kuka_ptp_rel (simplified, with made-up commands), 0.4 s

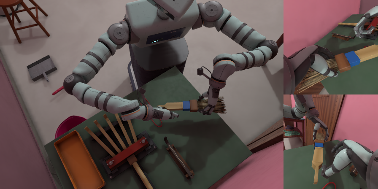R joints 86 73 -48 105 137 -59 20, 555 -97 90, -30 48 -83, 66 73 18, 30, tips 13 7 97, 14 62 92, 5 36 62. L joints 93 57 -45 118 96 -96 113, 560 40 79, -11 -42 -90, -99 7 9, 40, tips 4 -12 106, 23 -60 105, 3 -68 106. Torso joints 71. Base. Camera 856 -251 947, -43 6 -90, 25 97 -5

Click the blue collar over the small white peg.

R: PTP_REL {A1 -0.42, A2 -4.14, A3 2.52, A4 -4.30, A5 7.33, A6 -18.47, A7 -19.95}
R: GRIP(13.2)
R: SET_thumb({thumb_x 1.2, thumb_y 13.3, thumb_z -3.3})
R: SET_index({index_x 0.2, index_y -5.0, index_z 0.2})
L: PTP_REL {A1 -5.22, A2 1.08, A3 6.03, A4 -5.02, A5 8.36, A6 6.14, A7 -26.42}
L: GRIP(25.1)
